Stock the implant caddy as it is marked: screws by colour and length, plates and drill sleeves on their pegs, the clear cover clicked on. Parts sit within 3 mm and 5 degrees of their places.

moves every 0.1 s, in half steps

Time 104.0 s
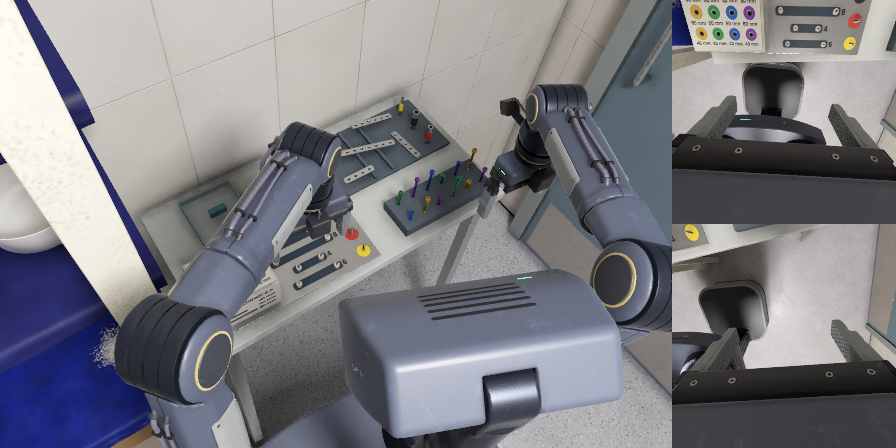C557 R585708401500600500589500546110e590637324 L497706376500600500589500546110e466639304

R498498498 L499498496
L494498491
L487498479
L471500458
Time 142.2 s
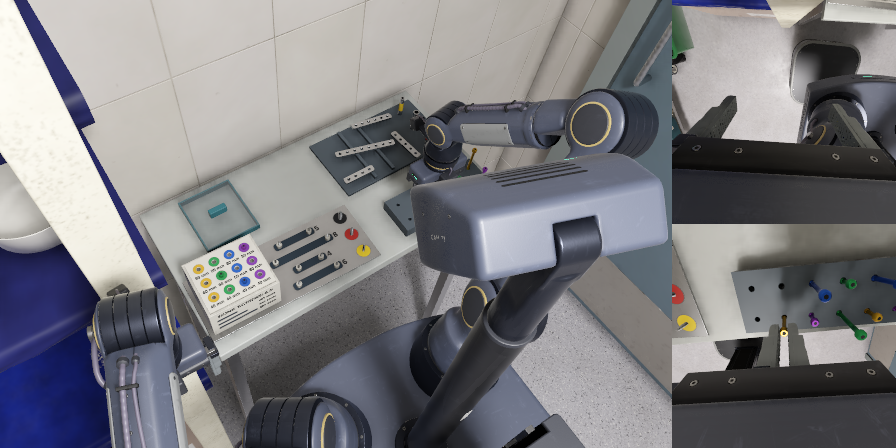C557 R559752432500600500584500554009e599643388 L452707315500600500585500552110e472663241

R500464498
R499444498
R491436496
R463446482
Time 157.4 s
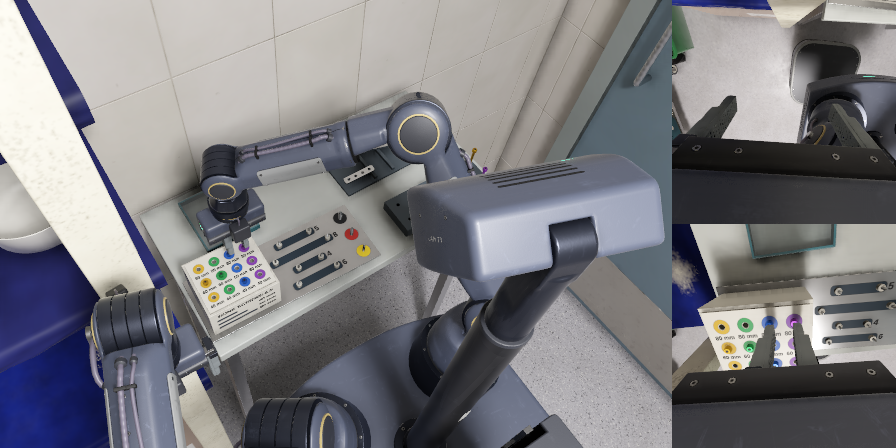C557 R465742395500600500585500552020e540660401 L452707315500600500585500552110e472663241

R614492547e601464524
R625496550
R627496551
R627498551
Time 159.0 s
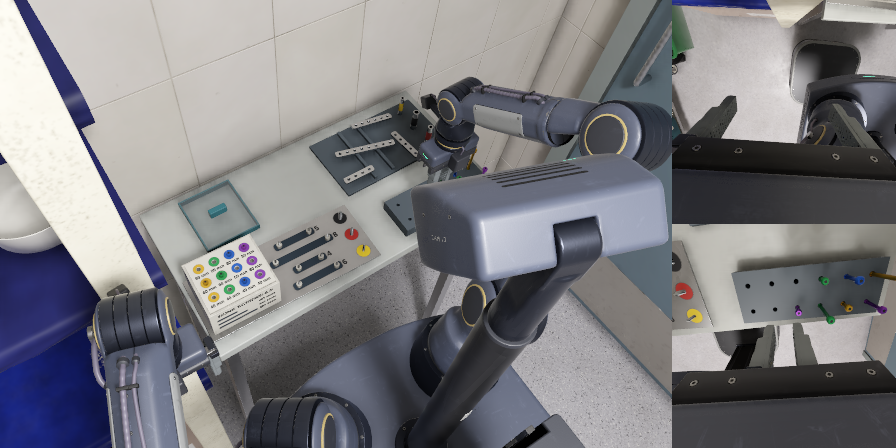C557 R564740436500600500585500553020e602641381 L452707315500600500585500552110e472663241

R530516512
R510512502
R502504500500500500500
hold
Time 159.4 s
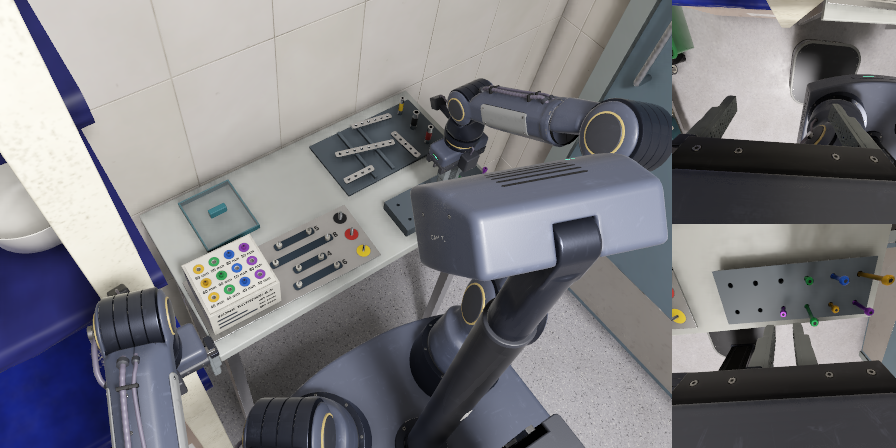C557 R568743438500600500584500554020e602642382 L452707315500600500585500552110e472663241

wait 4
R500500500
hold
hold
hold
R499516498
R499534498
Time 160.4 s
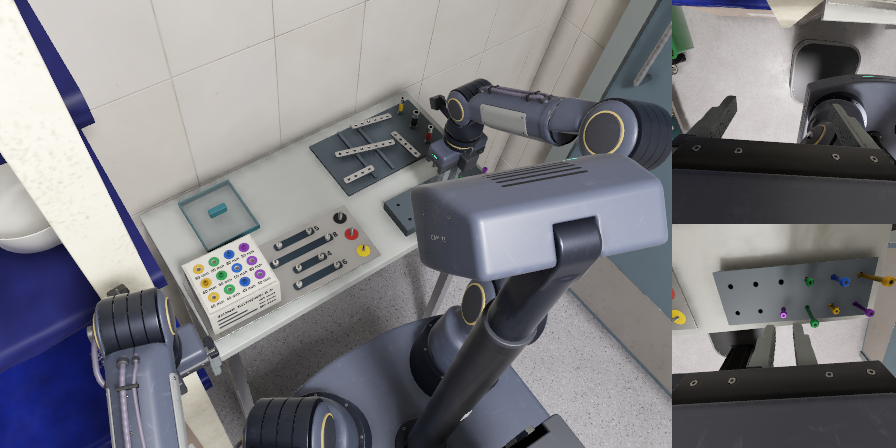C557 R568744438500600500584500554020e602642383 L452707315500600500585500552110e472663241

R500546500e504514532
R502548500
R500544498
R499536498
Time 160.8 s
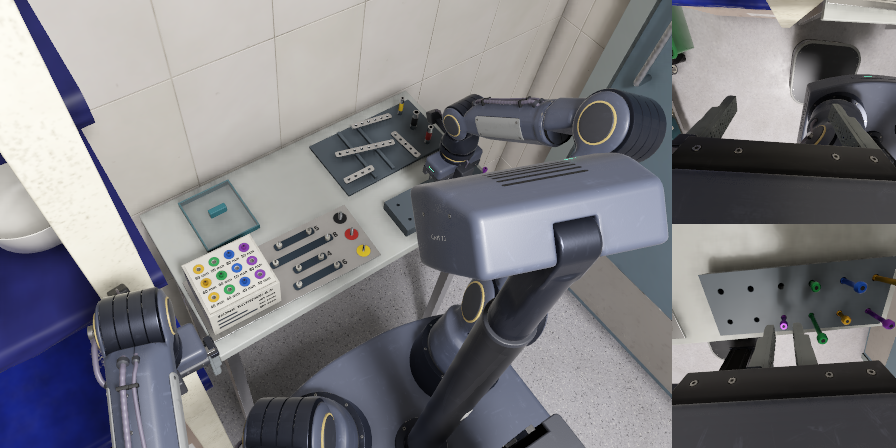C557 R568754438500600500584500554020e603645389 L452707315500600500585500552110e472663241

R500522500
R500512500
hold
hold
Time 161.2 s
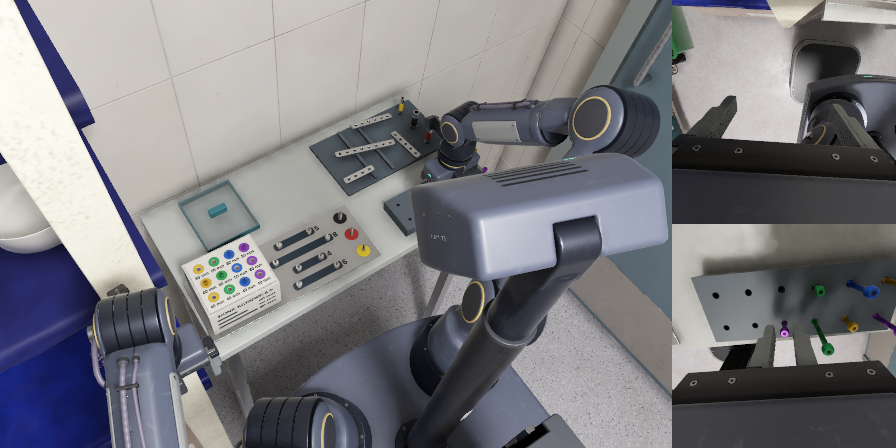C557 R567757438500600500584500554020e602646392 L452707315500600500585500552110e472663241

R502500499500500500480
hold
hold
R500498500
hold
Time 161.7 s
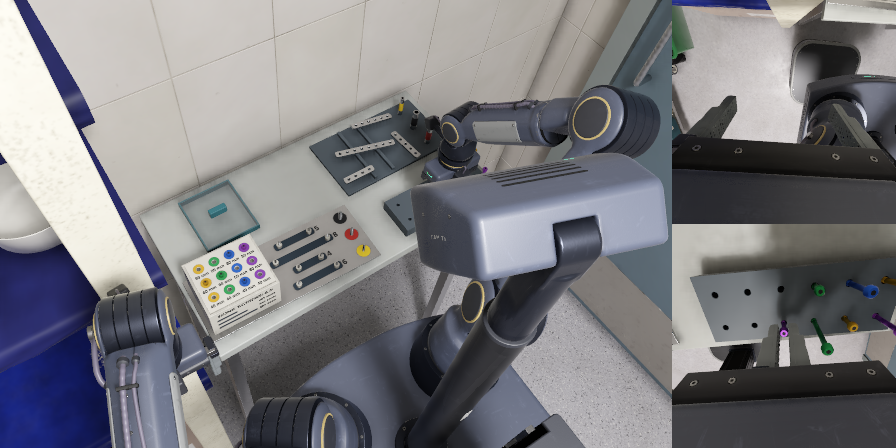C557 R568757438500600500584500554010e602646392 L452707315500600500585500552110e472663241

hold
hold
hold
R500484498
R500464498
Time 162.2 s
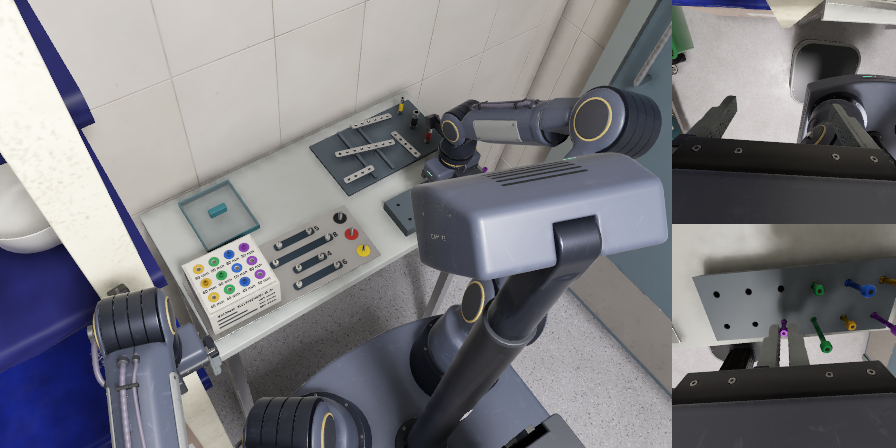C557 R568755438500600500584500554009e602646391 L452707315500600500585500552110e472663241

R497442497
R491430494
R464438479
R434456459
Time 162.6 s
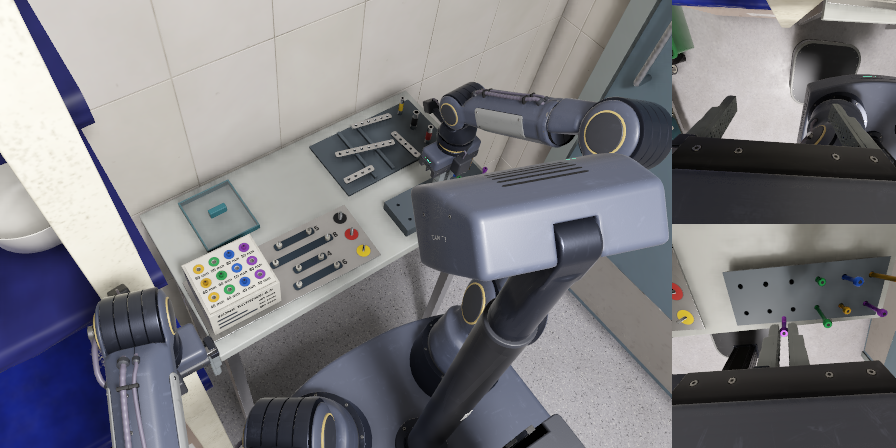C557 R562743435500600500584500554009e602642383 L452707315500600500585500552110e472663241

R407474443
R391482435
R383486431
R378486426
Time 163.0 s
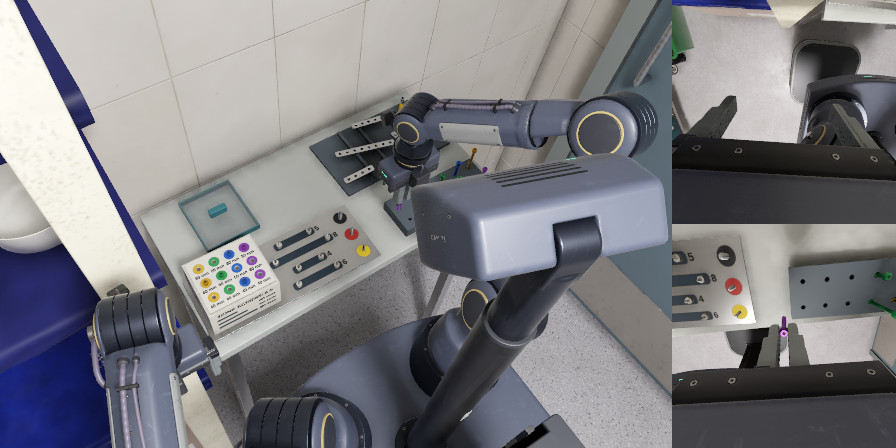C557 R539739421501600500584499554009e598642385 L452707315500600500585500552110e472663241

R380486426500502502500
R384486429e445514548
R383486431
R383486431
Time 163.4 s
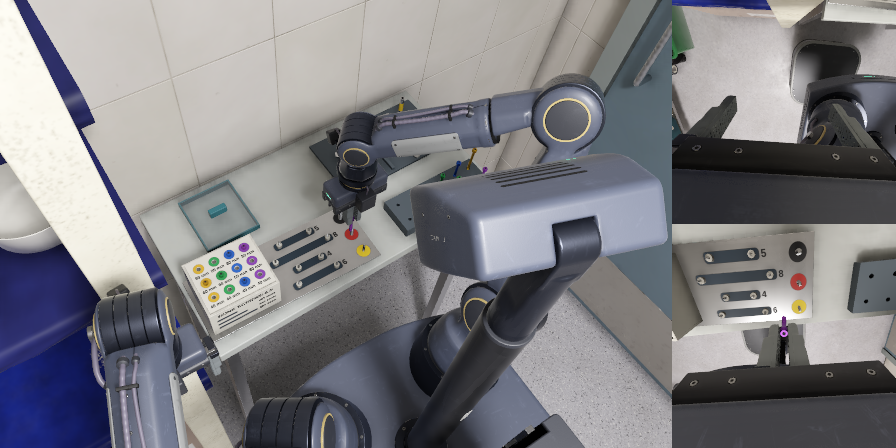C557 R514736407501600500585499553009e586644394 L452707315500600500585500552110e472663241

R384486429
R380486426
R384486429
R387486432500502502500
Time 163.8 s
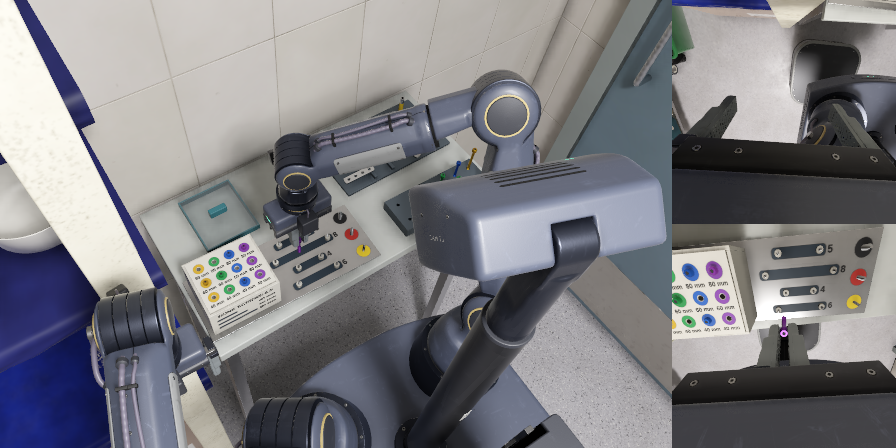C557 R492733394501600500585499553009e565648399 L452707315500600500585500552110e472663241

R402490440e405524499
R421496453
R450506469
R477512484
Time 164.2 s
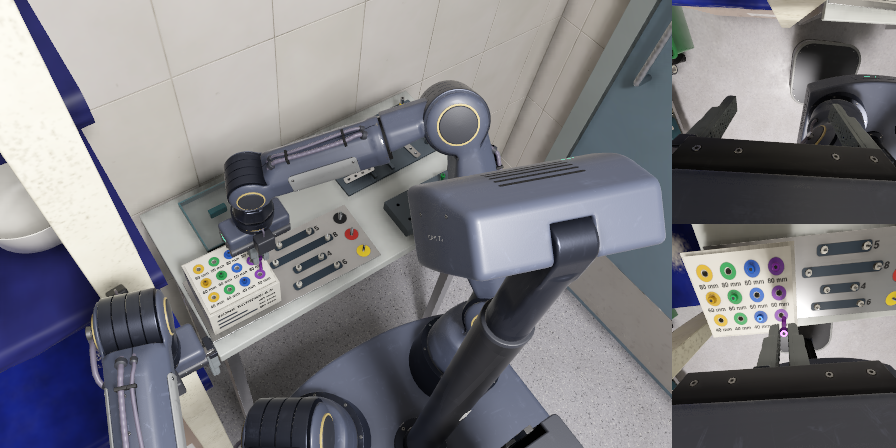C557 R474733383500600500585500552009e548652398 L452707315500600500585500552110e472662241

R493510494
hold
hold
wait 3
R506498501
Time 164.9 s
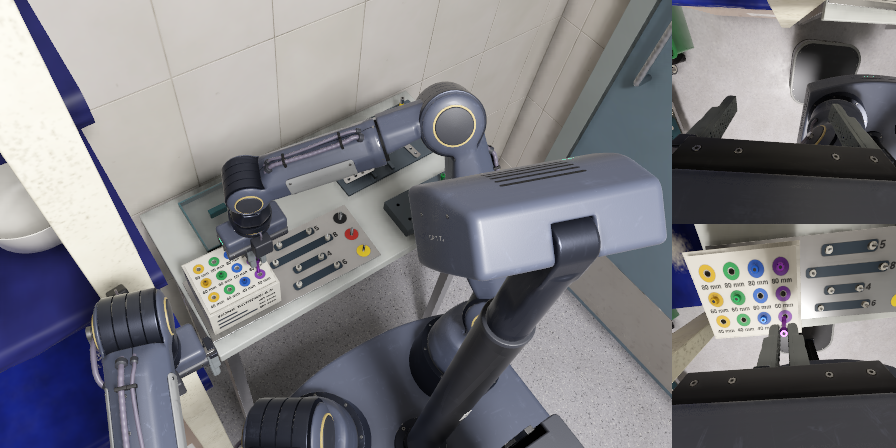C557 R473734383500600500585500552009e547653398 L452707315500600500585500552110e472662241

hold
hold
R502498499
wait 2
R504502499
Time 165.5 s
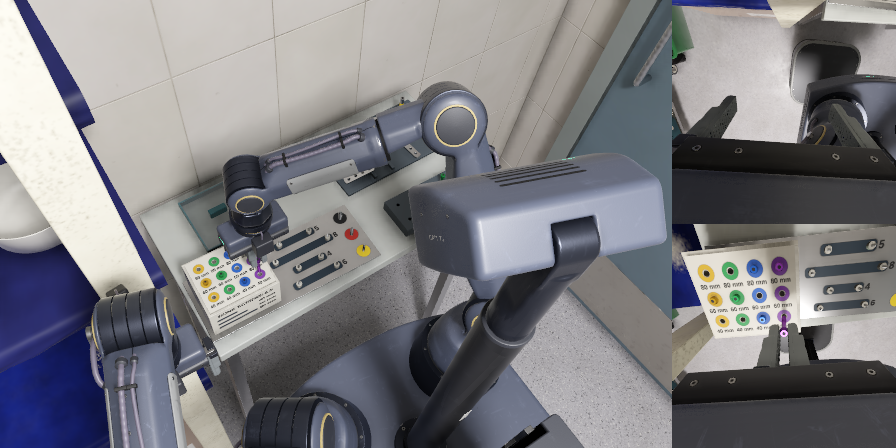C557 R474734383500600500585500552009e547653398 L452707315500600500585500552110e472662241

R505504497
R505512497
R502518499
R502528500
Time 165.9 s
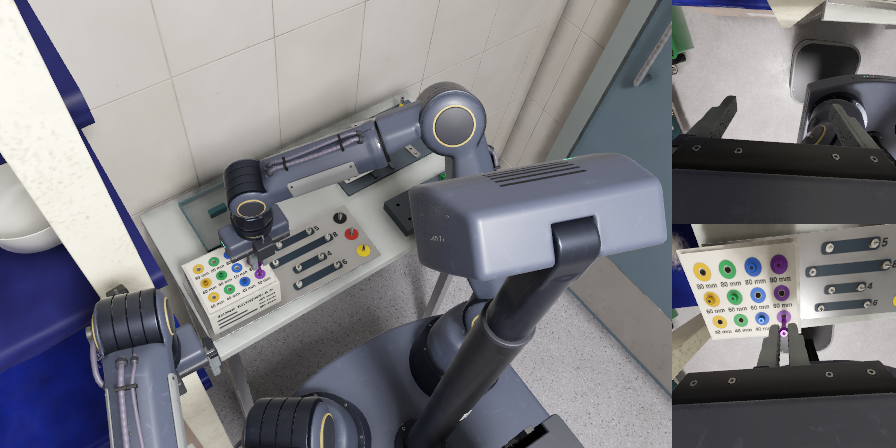C557 R474737383500600500585500552009e547653398 L452707315500600500585500552110e472662241

R502536500
R502538499
R502536499
R504526499
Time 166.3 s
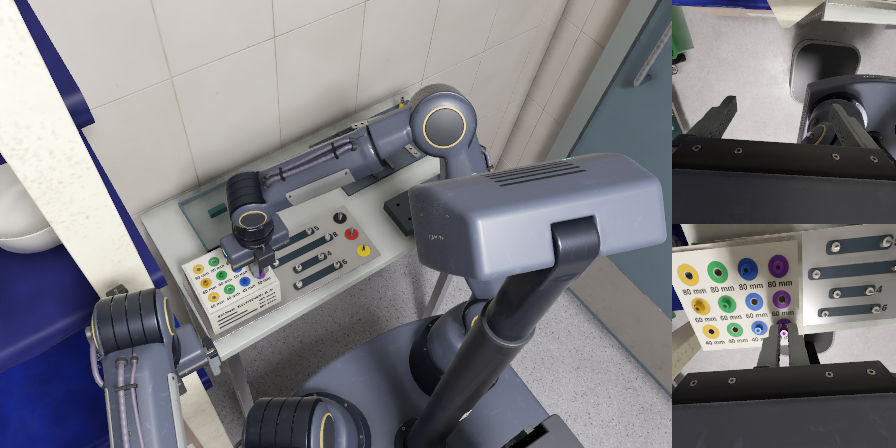C557 R474744383500600500585500552009e544655399 L452707315500600500585500552110e472662241

R504516501
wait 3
R502502499500500500511
hold
hold
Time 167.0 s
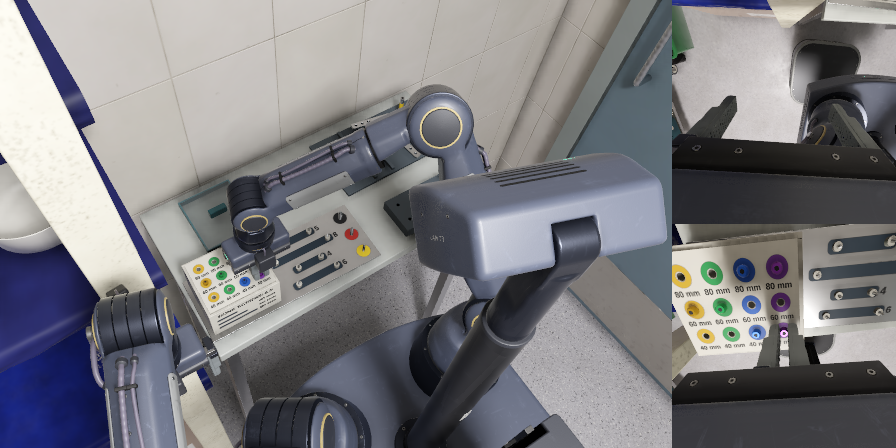C557 R474746383500600500585500552009e544656399 L452707315500600500585500552110e472662241

hold
hold
R502500500
R502492500
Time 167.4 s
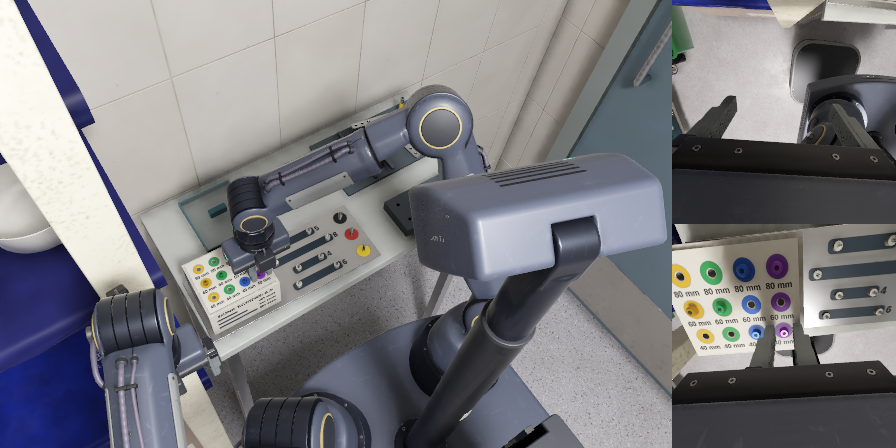C557 R474747383500600500585500552020e544656399 L452707315500600500585500552110e472662241

R504478501
R518470511
R543470527
R570480549e572482518
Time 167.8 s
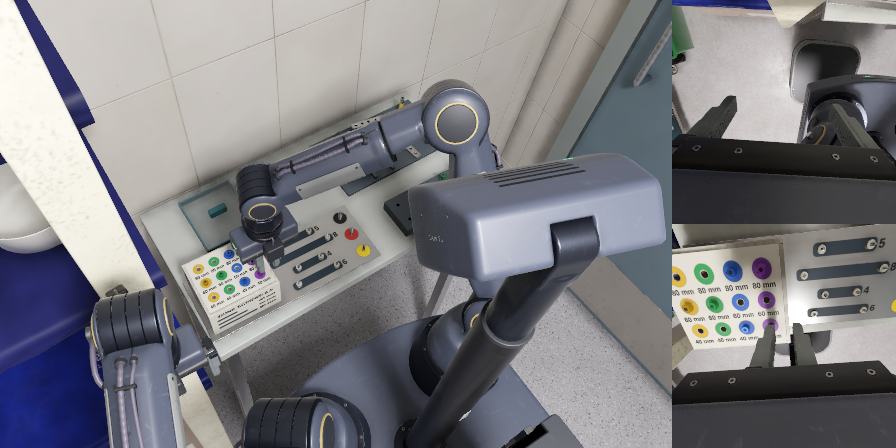C557 R479741386500600500585500552020e549653399 L452707315500600500585500552110e472662241

R594488567
R606496578500498500500
R610496579
R612498580
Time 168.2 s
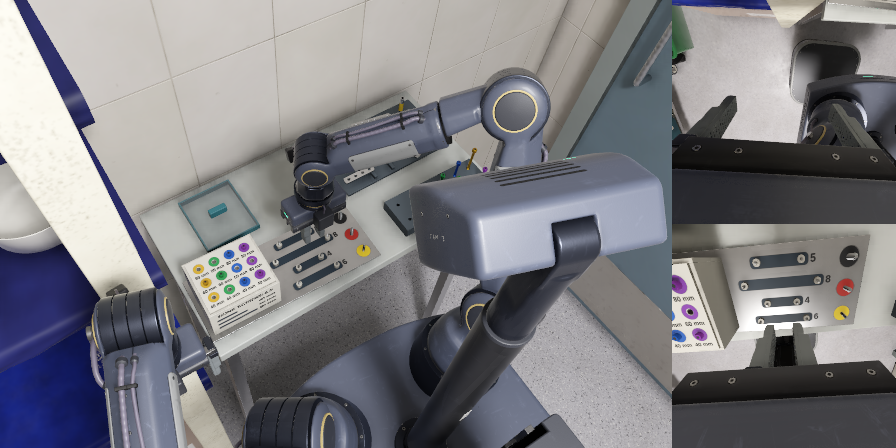C557 R501740403499600500585501553020e570649402 L452707315500600500585500552110e472663241

R610498577
R610498577
R610498579e576492476
R610498579e567494474
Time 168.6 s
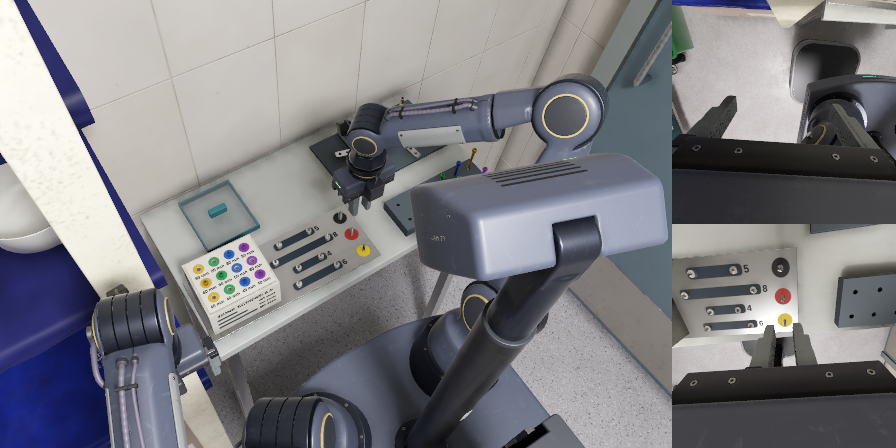C557 R524740419499600500585501553020e588645397 L452707315500600500585500552110e472663241

R612498580500498498500e557494471
R612498580
R610498579
R608498579
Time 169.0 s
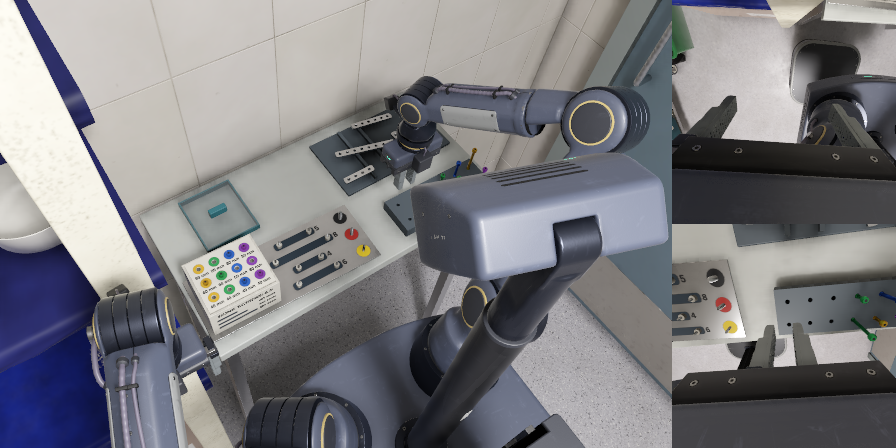C557 R548740436500600500584501554020e599644391 L452707315500600500585500552110e472663241

R610498579
R601500573
R588504561
R561508542
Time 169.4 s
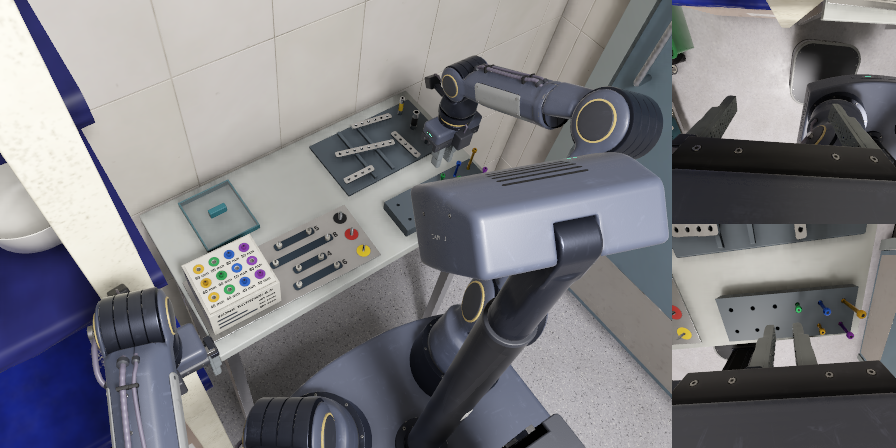C557 R567740450500600500584501554020e603645390 L452707315500600500585500552110e472663241

R537514526
R516514510
hold
hold
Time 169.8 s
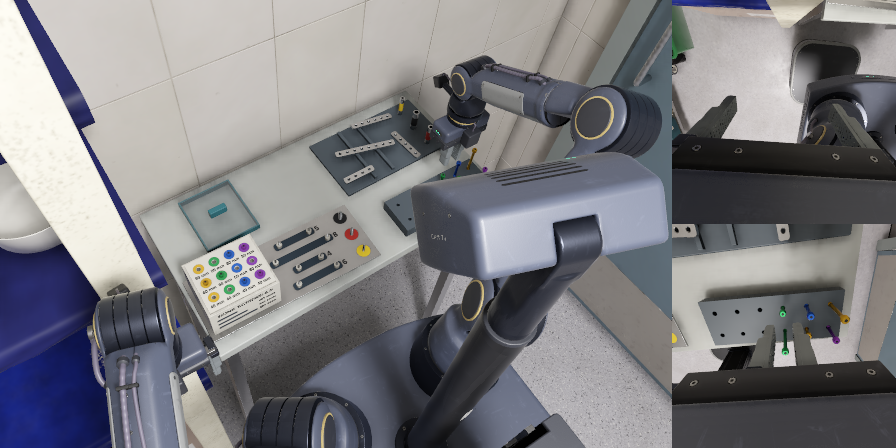C557 R571743453500600500584500554020e603647392 L452707315500600500585500552110e472663241

hold
hold
hold
R496500499
hold
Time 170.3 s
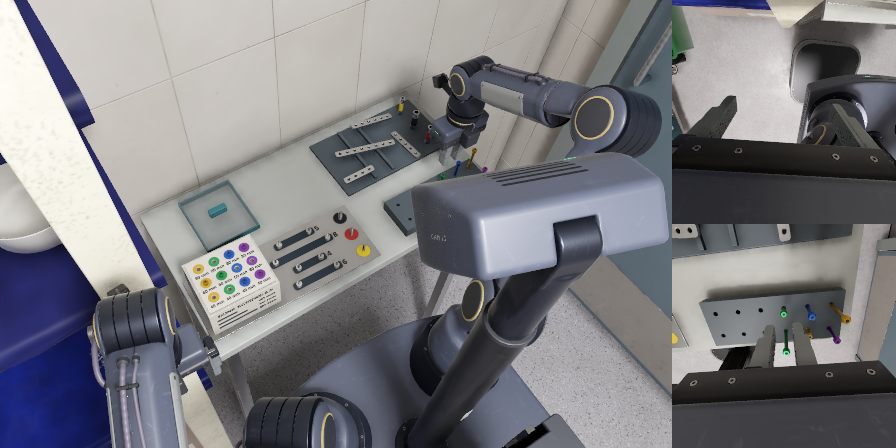C557 R570743452500600500584500554020e603647392 L452707315500600500585500552110e472663241

hold
hold
R500516498
R502534499
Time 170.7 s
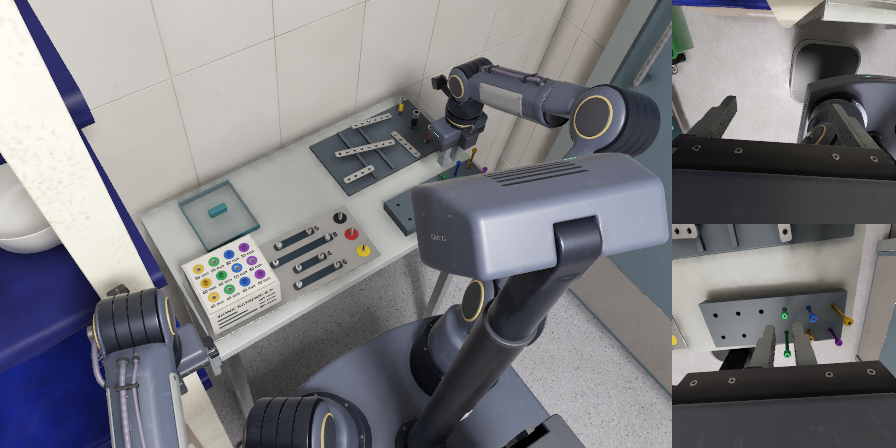C557 R570745452500600500584500554020e603647393 L452707315500600500585500552110e472663241

R502548499
R502548499
R500544498
R500534500
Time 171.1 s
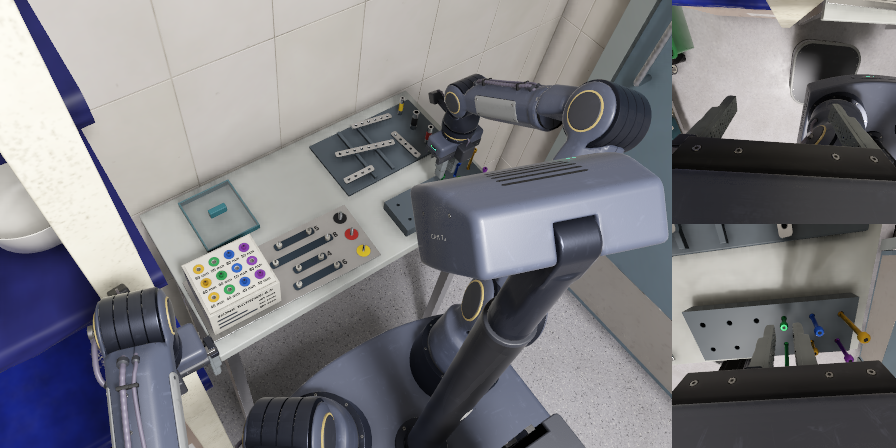C557 R570755452500600500584500554020e603650398 L452707315500600500585500552110e472663241

R500522498
R500512498e506508508
hold
hold
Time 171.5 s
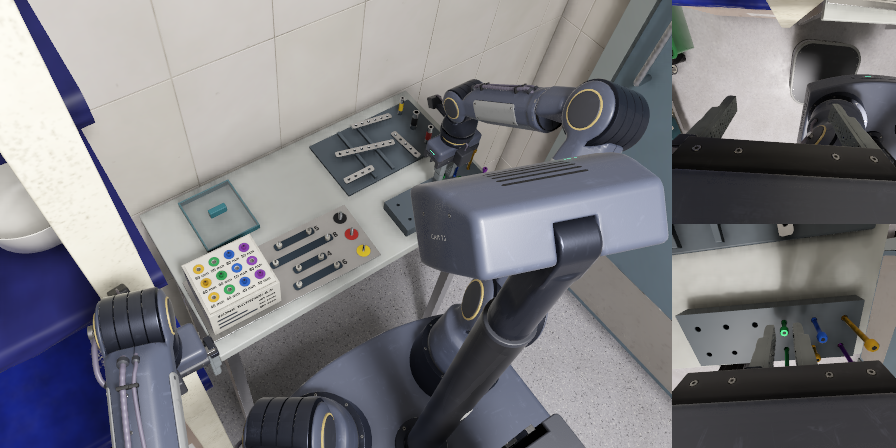C557 R570757452500600500584500554020e604651400 L452707315500600500585500552110e472663241

hold
R500498498500500500480
hold
hold
R500500500
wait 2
